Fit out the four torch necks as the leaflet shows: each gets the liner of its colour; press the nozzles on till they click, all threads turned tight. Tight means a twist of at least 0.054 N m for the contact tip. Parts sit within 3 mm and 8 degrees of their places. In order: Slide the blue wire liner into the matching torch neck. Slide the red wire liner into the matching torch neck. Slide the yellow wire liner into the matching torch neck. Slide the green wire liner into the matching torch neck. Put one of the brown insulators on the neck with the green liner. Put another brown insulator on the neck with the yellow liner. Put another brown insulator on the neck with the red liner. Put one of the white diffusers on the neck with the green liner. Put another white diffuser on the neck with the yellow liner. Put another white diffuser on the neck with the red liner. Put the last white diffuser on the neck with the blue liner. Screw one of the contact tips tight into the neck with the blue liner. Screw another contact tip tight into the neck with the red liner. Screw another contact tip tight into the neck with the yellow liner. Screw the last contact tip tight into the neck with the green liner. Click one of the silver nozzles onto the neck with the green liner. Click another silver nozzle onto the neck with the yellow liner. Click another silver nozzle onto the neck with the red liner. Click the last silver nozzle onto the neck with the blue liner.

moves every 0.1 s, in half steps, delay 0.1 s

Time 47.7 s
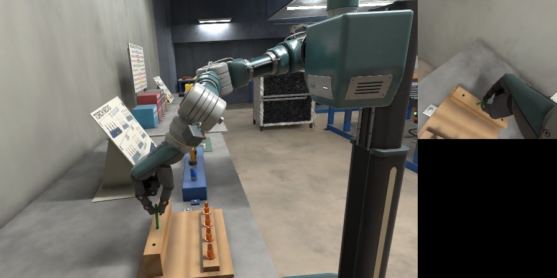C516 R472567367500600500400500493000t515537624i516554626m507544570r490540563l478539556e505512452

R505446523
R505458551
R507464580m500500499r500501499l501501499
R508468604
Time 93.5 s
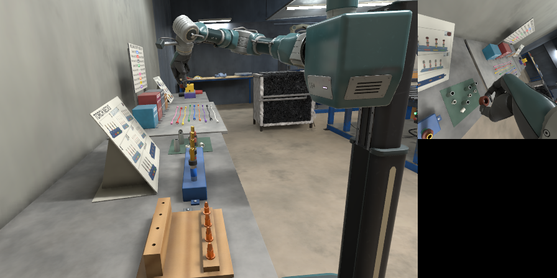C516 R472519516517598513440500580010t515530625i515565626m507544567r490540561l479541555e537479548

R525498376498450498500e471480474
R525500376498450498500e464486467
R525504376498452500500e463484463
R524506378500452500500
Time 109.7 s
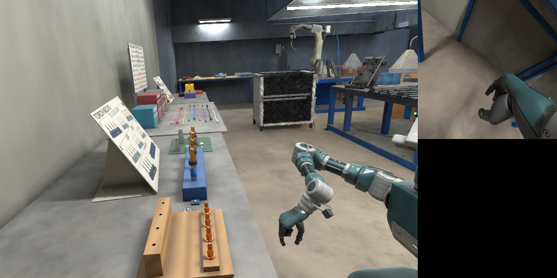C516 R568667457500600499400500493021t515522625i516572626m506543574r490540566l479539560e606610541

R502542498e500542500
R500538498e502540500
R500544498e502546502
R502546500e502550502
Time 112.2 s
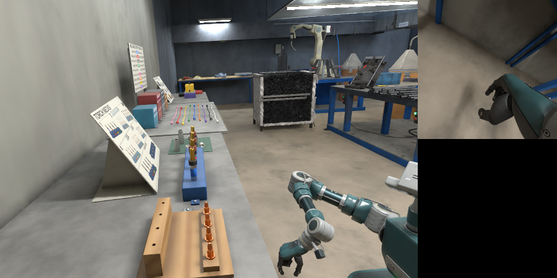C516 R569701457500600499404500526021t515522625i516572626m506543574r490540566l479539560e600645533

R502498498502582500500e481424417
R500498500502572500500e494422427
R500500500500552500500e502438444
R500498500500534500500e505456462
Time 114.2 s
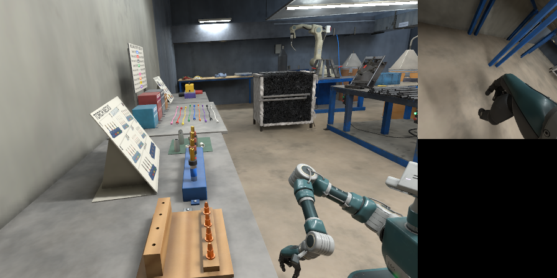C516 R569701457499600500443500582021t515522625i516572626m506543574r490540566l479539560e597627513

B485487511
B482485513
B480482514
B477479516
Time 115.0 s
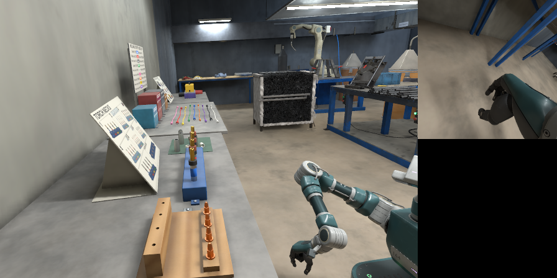C516 R583701463499600499437500577021t515522625i516572626m506543574r490540566l479539560e606627521

B465468526
B463466527
B460464529
B458462530
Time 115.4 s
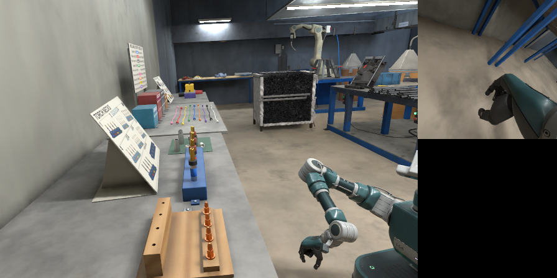C516 R594701469499600499431500573021t515522625i516572626m506543574r490540566l479539560e614627529

B456460532
B455458534
B453456535
B451455536
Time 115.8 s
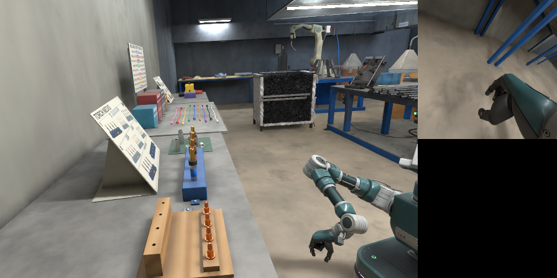C516 R608701479499600499425500566021t515522625i516572626m506543574r490540566l479539560e622627540

B449453537
B448452539
B447450540
B446450540
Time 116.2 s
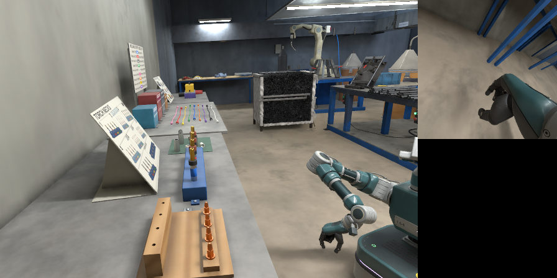C516 R624701491499600499419500558021t515522625i516572626m506543574r490540566l479539560e631627553

B444448541
B443447542
B442446543
B442445543
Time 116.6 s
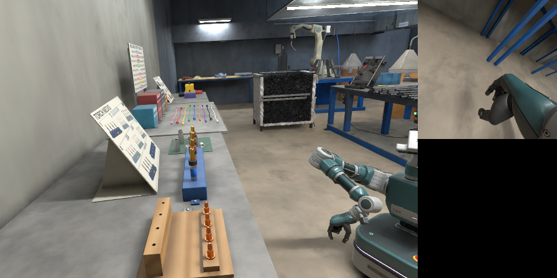C516 R639701506500600499413500549021t515522625i516572626m506543574r490540566l479539560e639627569

B441445544
B440444545
B440444545
B439443545
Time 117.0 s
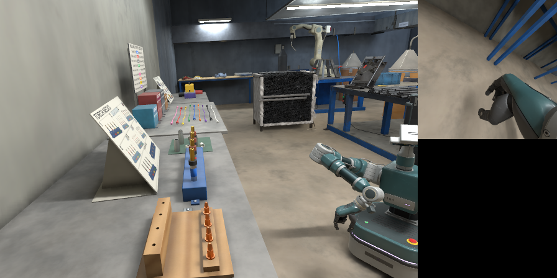C516 R653701524500600499407500538021t515522625i516572626m506543574r490540566l479539560e646627586

B439443545
B439443545
B440443545
B440443545
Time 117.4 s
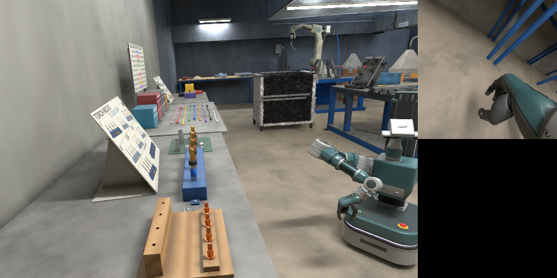C516 R666701544500600499403500526021t515522625i516572626m506543574r490540566l479539560e650627605

B439443545
B439444545
B440444544
B442445544
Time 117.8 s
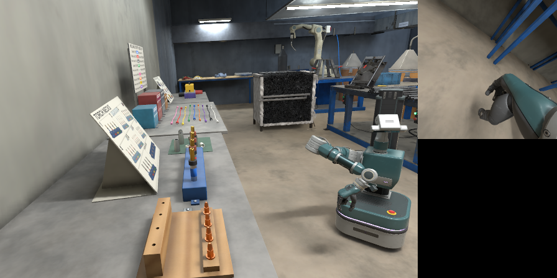C516 R675701566500600499401500513021t515522625i516572626m506543574r490540566l479539560e652627625

B442446543
B443447543
B444447542
B445448541
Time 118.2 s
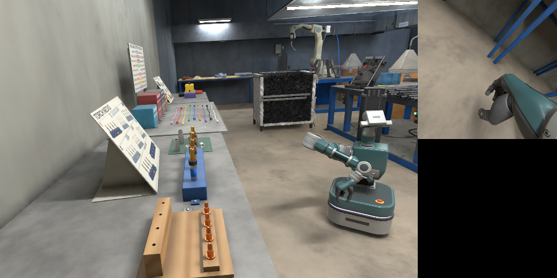C516 R682701588500600499400500501021t515522625i516572626m506543574r490540566l479539560e652627643

B446450540
B447452539
B449453538
B450454536
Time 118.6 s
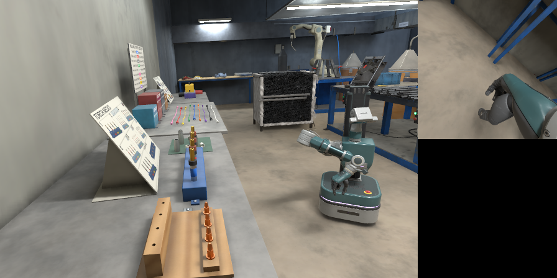C516 R686701609500600499401500490021t515522625i516572626m506543574r490540566l479539560e650627660

B452455535
B453457534
B456459533
B457461531
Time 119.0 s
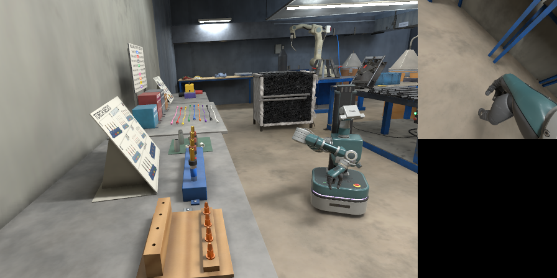C516 R687701627500600499402500480021t515522625i516572626m506543574r490540566l479539560e646627675

B460463530
B461465528
B464468527
B466470525
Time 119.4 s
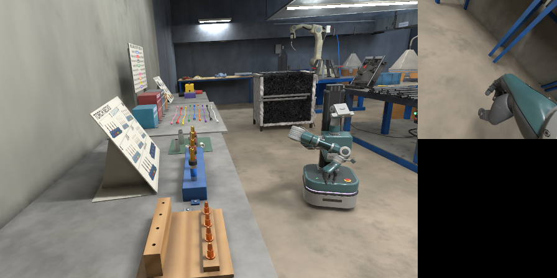C516 R686701643500600499404500472021t515522625i516572626m506543574r490540566l479539560e642627687

B469472523
B471473521
B473476519
B475478518
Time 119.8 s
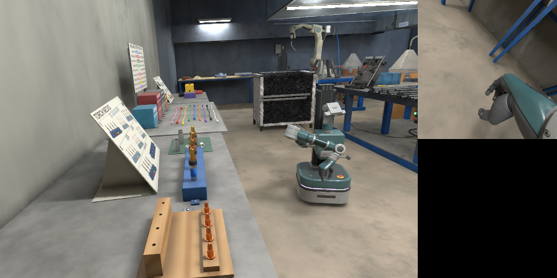C516 R685701656500600499406500466021t515522625i516572626m506543574r490540566l479539560e638627697

B478481516
B481483514
B484486512
B486488510
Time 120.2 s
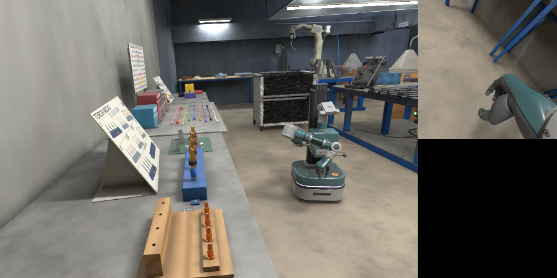C516 R684701664500600499408500461021t515522625i516572626m506543574r490540566l479539560e635627703

B489491508
B492493505
B495495503
hold
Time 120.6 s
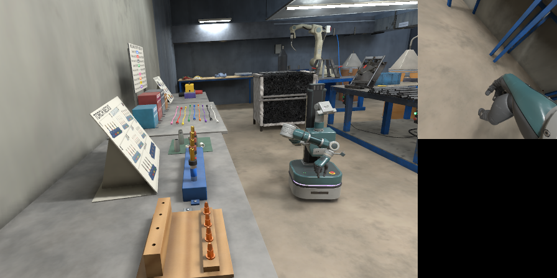C516 R683701669500600499409500459021t515522625i516572626m506543574r490540566l479539560e633627706

hold
hold
R491502493t500499500
R476506485498502500500
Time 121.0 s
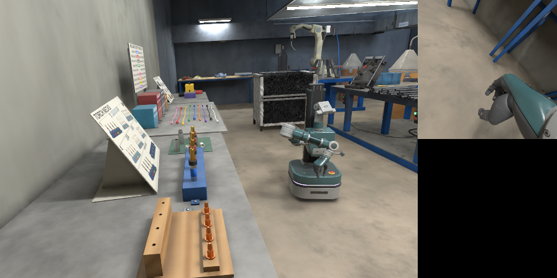C516 R683701669500600499409500459021t515522625i516572626m506543574r490540566l479539560e633627707

R454512470494506499500
R433520457492510499500
R413528444488512496500
R397538440486514496500
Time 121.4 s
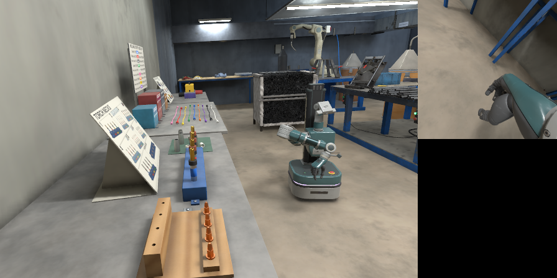C516 R675704663501600496407499462022t515521625i516572626m506543574r490540566l479539560e627629709

R389542441482516498500
R387546442482518500500
R386548448480518499500e456536526
R385552454480518499500e460534527
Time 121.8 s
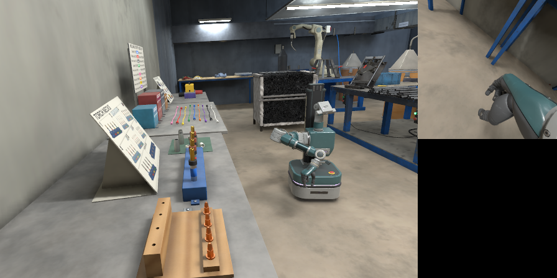C516 R653712651502599486404498473022t515521625i516572626m506543574r490540566l479539560e616637714

R384552460480518499500e454554530
R382554464480518499500e453564532
R379554472480520501500
R378554477480520501500
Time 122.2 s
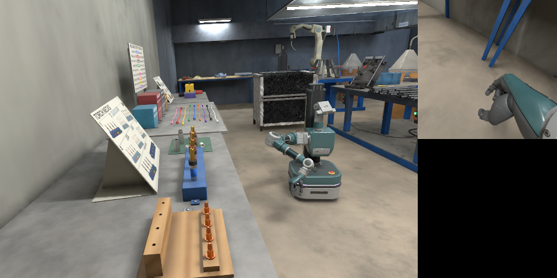C516 R630723642501596474401497485022t515521625i516572626m506543574r490540566l479539560e608647720

R379556484480520501500
R378556490479522503500
R379556496479522503500e478550525
R379554500479522503500e483552520
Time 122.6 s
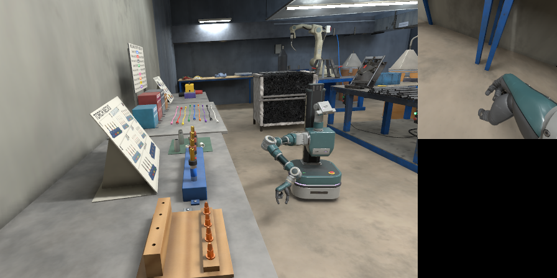C516 R605734638495592462400494500022t515521625i516572626m506543574r490540566l479539560e602656725

R378556510481522504500
R379554514481522506500
R380554522483524506500
R381554528485524506500
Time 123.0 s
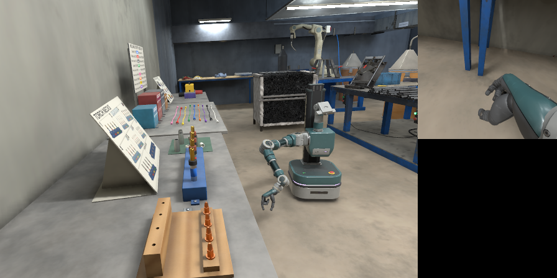C516 R580746639486587452401493515022t515521625i516572626m506543574r490540566l479539560e599665729

R382552537485524506500
R383552543485524506500
R388550552487524506500
R392548556489524507500e511540495
